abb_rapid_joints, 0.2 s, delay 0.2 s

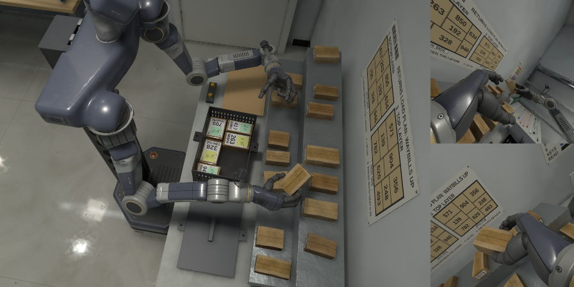R joints 58 25 -54 100 35 -36 67, 617 -222 315, 64 72 -28, 75 -66 3, 56, tips 15 10 124, 24 81 125, 6 81 125, -10 42 56, -22 42 51. L joints 17 30 0 68 98 -86 -13, 535 103 323, -26 -96 -9, -89 27 -37, 90, tips 15 6 124, 24 -99 125, 6 -99 125, -10 -40 66, -21 -39 60. Torso joints 653. Base. Camera 448 -649 1312, -8 47 -88, 98 18 0
T_ROB_R: MoveAbsJ [58.0,25.4,-54.0,100.1,35.1,-36.4,67.1], vmax, fine, tool0;
T_ROB_R: g_MoveTo 55.5;
T_ROB_R: Set_thumb [14.6,10.0,124.3];
T_ROB_R: Set_index [23.5,80.6,125.2];
T_ROB_R: Set_middle [5.9,80.5,125.4];
T_ROB_R: Set_ring [-10.0,42.2,55.9];
T_ROB_R: Set_little [-22.0,42.1,51.0];
T_ROB_L: MoveAbsJ [16.8,30.5,-0.3,67.7,98.4,-86.1,-13.2], vmax, fine, tool0;
T_ROB_L: g_MoveTo 89.5;
T_ROB_L: Set_thumb [14.5,5.5,124.3];
T_ROB_L: Set_index [23.8,-98.7,125.5];
T_ROB_L: Set_middle [6.1,-99.2,125.1];
T_ROB_L: Set_ring [-9.6,-39.9,66.0];
T_ROB_L: Set_little [-21.3,-39.4,59.7];
Set_torso [653.0];
Set_base [0.0,0.0,0.0];

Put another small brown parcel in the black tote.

T_ROB_R: MoveAbsJ [64.4,25.6,-66.2,99.0,65.9,-25.5,41.4], vmax, fine, tool0;
T_ROB_R: g_MoveTo 40.9;
T_ROB_R: Set_thumb [16.3,25.2,123.5];
T_ROB_R: Set_index [22.6,73.1,125.1];
T_ROB_R: Set_middle [5.6,72.8,124.1];
T_ROB_R: Set_ring [-10.5,41.7,56.5];
T_ROB_R: Set_little [-21.7,42.1,50.9];
T_ROB_L: MoveAbsJ [9.3,32.1,1.2,58.6,106.4,-81.2,-14.0], vmax, fine, tool0;
T_ROB_L: g_MoveTo 89.3;
T_ROB_L: Set_thumb [14.6,5.5,124.3];
T_ROB_L: Set_index [23.7,-98.9,124.7];
T_ROB_L: Set_middle [6.1,-99.0,124.8];
T_ROB_L: Set_ring [-9.7,-39.8,65.9];
T_ROB_L: Set_little [-20.8,-39.5,59.0];
Set_base [0.0,0.1,0.0];
